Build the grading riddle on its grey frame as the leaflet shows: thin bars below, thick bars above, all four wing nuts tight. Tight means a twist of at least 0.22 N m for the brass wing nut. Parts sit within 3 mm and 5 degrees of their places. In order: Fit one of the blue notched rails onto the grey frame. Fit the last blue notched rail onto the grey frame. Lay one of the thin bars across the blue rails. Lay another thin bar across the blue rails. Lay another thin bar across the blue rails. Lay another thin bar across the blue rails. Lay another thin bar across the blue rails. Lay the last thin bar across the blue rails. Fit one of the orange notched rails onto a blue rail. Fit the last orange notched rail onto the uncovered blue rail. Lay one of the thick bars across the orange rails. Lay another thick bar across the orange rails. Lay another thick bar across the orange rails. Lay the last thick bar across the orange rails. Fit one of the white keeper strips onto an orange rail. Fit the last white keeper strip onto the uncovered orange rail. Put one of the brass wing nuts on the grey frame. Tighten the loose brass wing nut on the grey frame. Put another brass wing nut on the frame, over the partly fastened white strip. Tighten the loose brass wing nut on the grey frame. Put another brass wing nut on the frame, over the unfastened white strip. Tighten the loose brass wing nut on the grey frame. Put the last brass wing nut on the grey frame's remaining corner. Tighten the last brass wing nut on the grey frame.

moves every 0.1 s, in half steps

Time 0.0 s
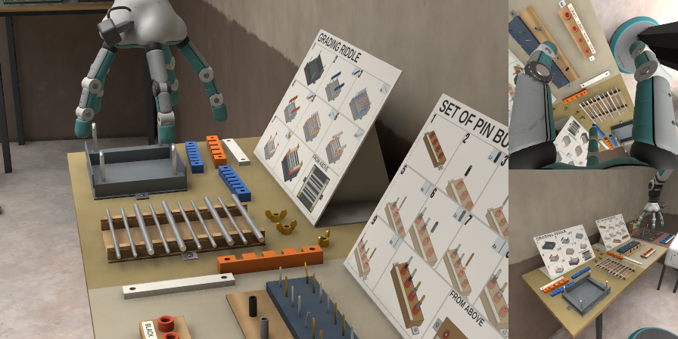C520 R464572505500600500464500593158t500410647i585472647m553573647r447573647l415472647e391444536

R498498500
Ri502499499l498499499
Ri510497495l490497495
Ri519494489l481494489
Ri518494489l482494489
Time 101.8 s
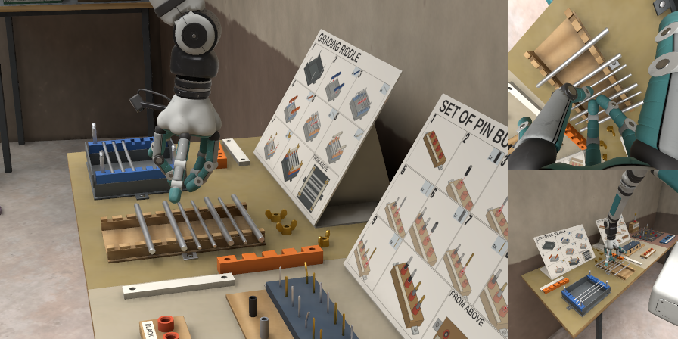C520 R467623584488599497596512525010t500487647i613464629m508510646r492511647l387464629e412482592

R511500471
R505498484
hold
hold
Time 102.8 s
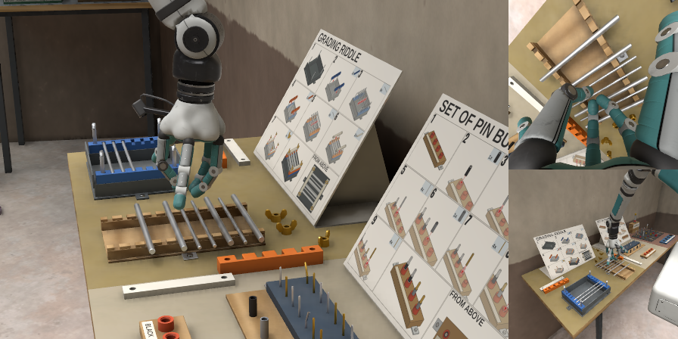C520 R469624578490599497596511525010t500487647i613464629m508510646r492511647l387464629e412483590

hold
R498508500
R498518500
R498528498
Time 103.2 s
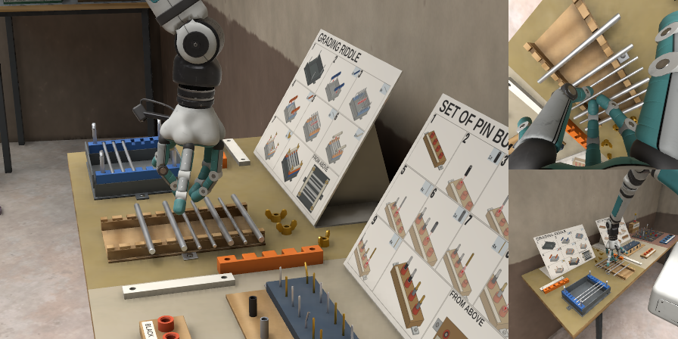C520 R469627578489599497596511525010t500487647i613464629m508510646r492511647l387464629e413484590

R498530498
R498530498500500498500
R498530500
R498526500
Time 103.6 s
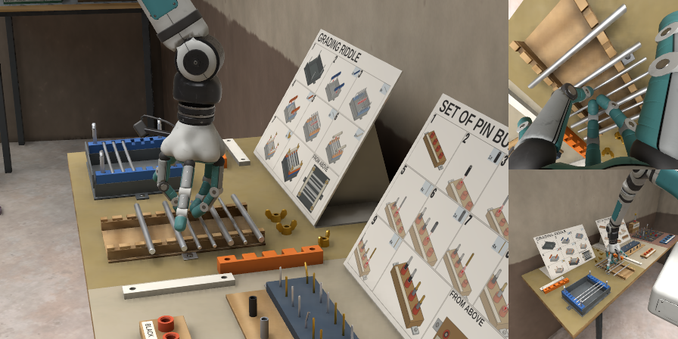C520 R469633578490599497596510525010t500487647i613464629m508510646r492511647l387464629e415489590

R496522500
R498516500
R498514500
R498512500
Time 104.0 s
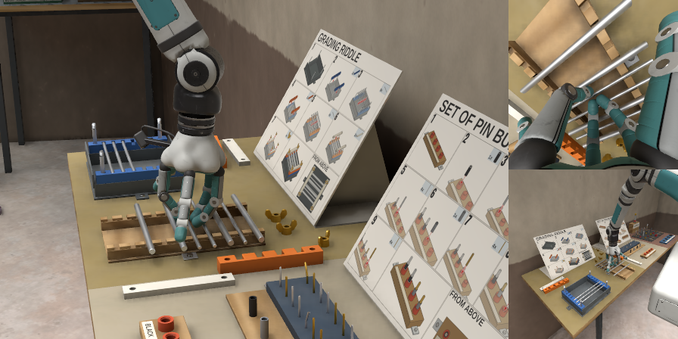C520 R469637578490599497596510525010t500487647i613464629m508510646r492511647l387464629e416492589

R498510500
hold
hold
Rm500501501
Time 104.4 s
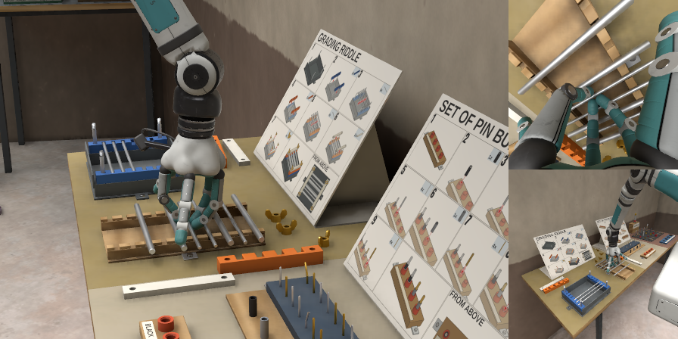C520 R469638578490599497596510525008t500487646i613464629m508510646r493509646l387464629e417493589

hold
Rt500501500m499501501r501500501
Rt500505500m497498500r503497500
Rm497497500r503497500
Rt500500499m496496500r503496500
Rt500503497i499500501m498498498r502498498
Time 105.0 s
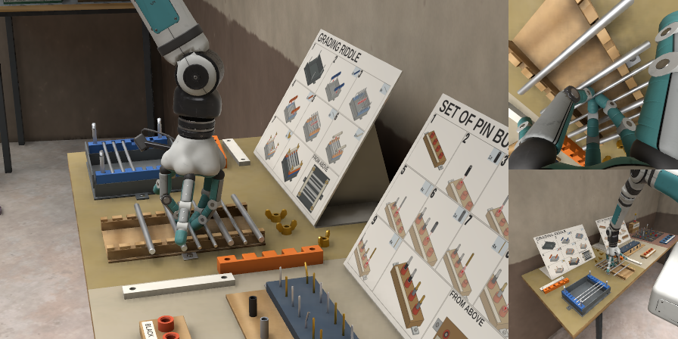C520 R469638578490599497596510525005t500489647i613464629m507508648r493508648l387464629e417493589

Rt500507496i496501503m496496496r504496496l503501502
Rt500509496i494502505m495495495r505495495l506502505
Ri494502505l506502505
Ri494502505l506502505
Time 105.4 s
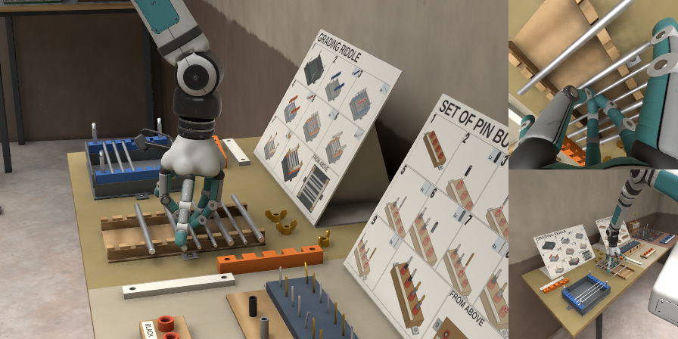C520 R469639578490599497596510525004t500490646i608465632m506508647r494508646l391465633e417493589

Ri494502505l506502505
Ri494502504l506502505
R498496500i494502504l506502504
Ri493502504l507502504
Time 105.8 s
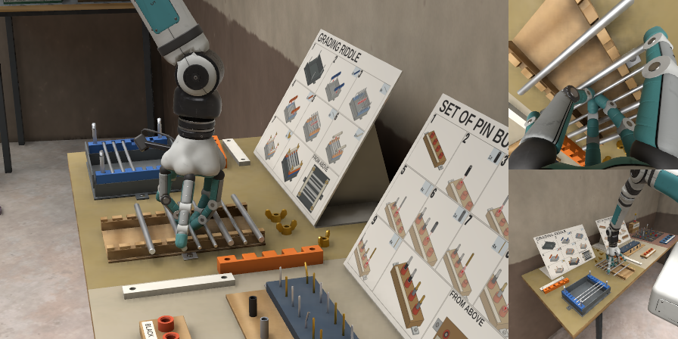C520 R469638578490599497596510525004t500490646i601467638m506508647r494508646l399467639e417493589

R498496500i493502504l506502504
R498496502i493502504l507502504
R498492502
R498486500i495502503
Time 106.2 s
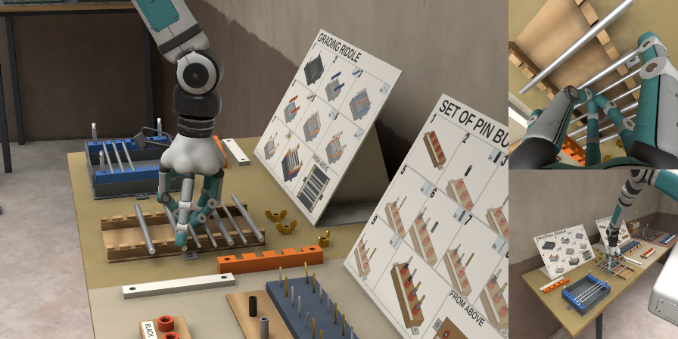C520 R469638578490599497596510525004t500490646i596468641m506508647r494508646l403468641e416492589

R498478500i495502503l505502503
R498470502
R493454513
R487442529500500504500
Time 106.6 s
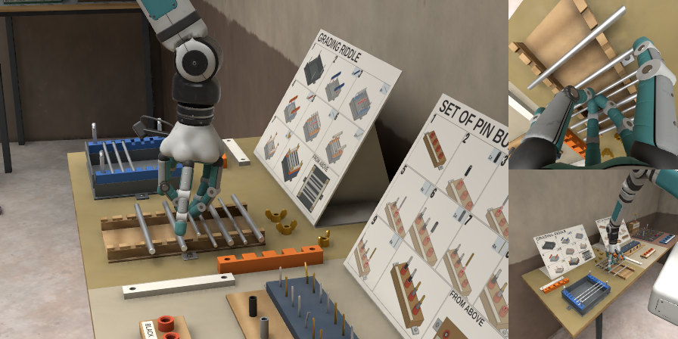C520 R469631579490599497596510525004t500490646i590470645m506508647r494508646l409470644e414487590

R476454560499500508500
R466472587501500510500
R460484603501500510500
R458484603499500512500
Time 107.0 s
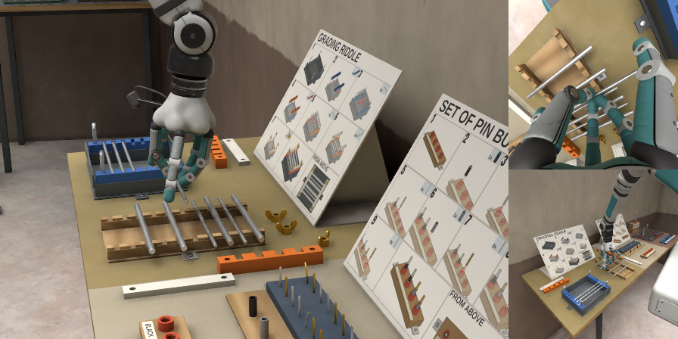C520 R463624596484599497596516525004t500490646i590470645m506508647r494508646l409470645e412481600

R458486601499500512500
R460484601501500510500
R458484601501498510500
R458484601501498512500
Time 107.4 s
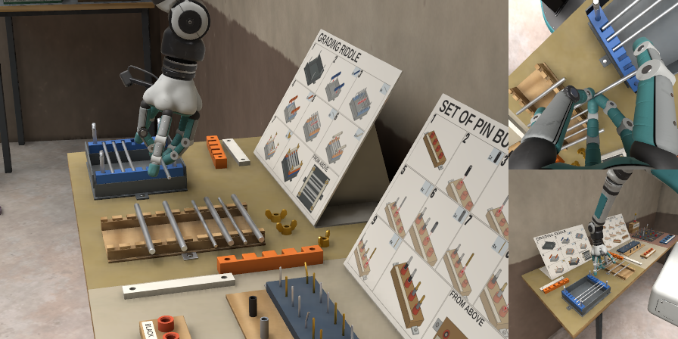C520 R454621617477597496594524525004t500490646i590470645m506508647r494508646l409470645e409478612

R460486601501500512500
R460486603501500512500
R460486601501500512500
R461488599501500510500
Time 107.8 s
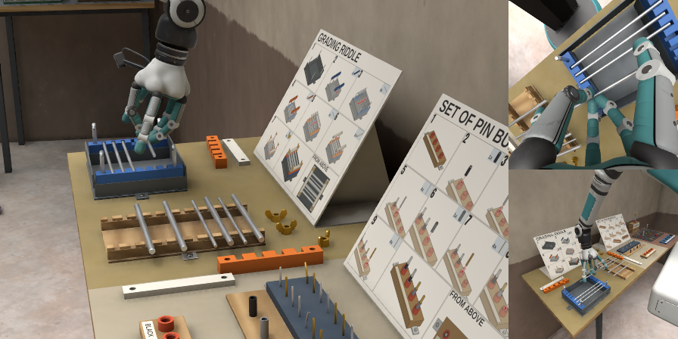C520 R445619639468595496591532525004t500490646i590470645m506508647r494508646l409470645e407478624

R466502587501500510500
R471520572499500508500
R482538541
R495546514502500502500
